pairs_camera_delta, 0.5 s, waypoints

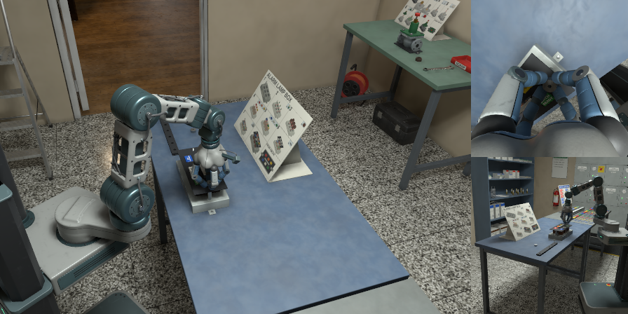R -85 86 1431, -3 80 60, -96 14 -24, 19, tips 0 -18 157, 19 0 156, 0 20 157, -19 0 156. Base. Camera 1045, 3 -80 -60

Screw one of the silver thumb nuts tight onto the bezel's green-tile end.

position x=-2 y=+2 z=+2 rotation rx=-0.1 ry=+0.1 rz=+0.1 grip=-15 thumb thumb_x=+0 thumb_y=+11 thumb_z=-5 index index_x=-15 index_y=+1 index_z=-7 middle middle_x=+0 middle_y=-19 middle_z=-9 ring ring_x=+16 ring_y=+1 ring_z=-9 | base forward=+0 left=+0 turn_left=+0.0
